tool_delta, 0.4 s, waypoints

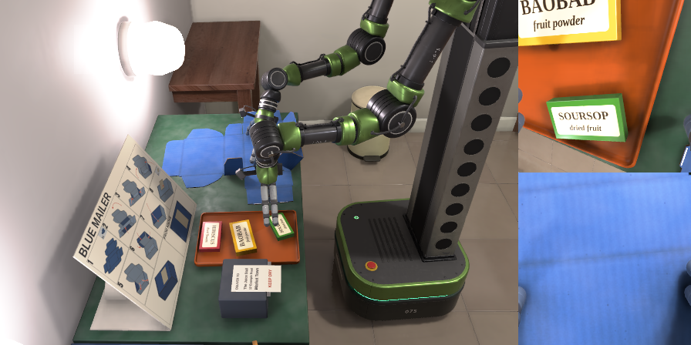R -67 935 1278, -39 92 1, -4 -3 100, 126, tips 0 -75 145, 12 74 147, -12 74 147. L -13 903 929, 2 95 -33, -5 33 94, 126, tips 0 75 145, 12 -74 147, -12 -74 147. Base. Camera 953, -3 64 77, 100 5 0

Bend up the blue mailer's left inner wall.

R492500512500499500491t500510504i500500500m500469507 L504493505502500500499t500500500 B500500500
